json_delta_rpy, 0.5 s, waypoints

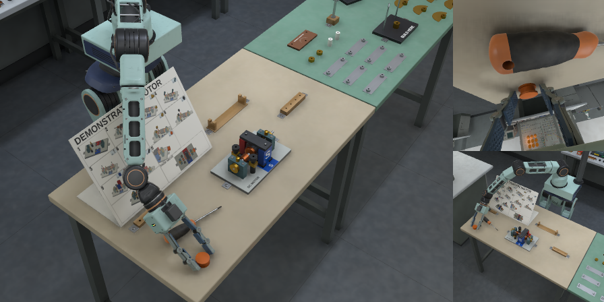R 673 -428 23, 74 4 -67, -5 100 0, 53. Base. Camera 1270 -1074 1301, -44 56 -71, 79 62 0

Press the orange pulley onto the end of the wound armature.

{"arm": {"position": {"x": 0.5, "y": 1.0, "z": -0.3}, "rotation": {"roll": -0.3, "pitch": 0.1, "yaw": 0.0}, "grip": 0.04}, "base": {"forward": -0.1, "left": 0.1, "turn_left": 0.0}}
